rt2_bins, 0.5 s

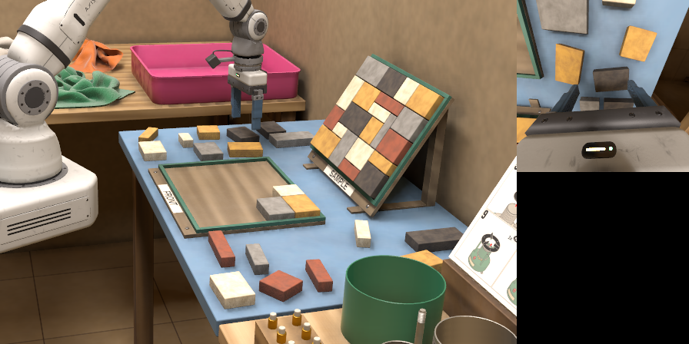R 637 8 61, 0 -1 -100, 25 97 -1, 91. Camera -619 -1353 661, 64 67 -37, 73 -68 5

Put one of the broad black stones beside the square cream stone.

0 133 139 123 129 128 128 44
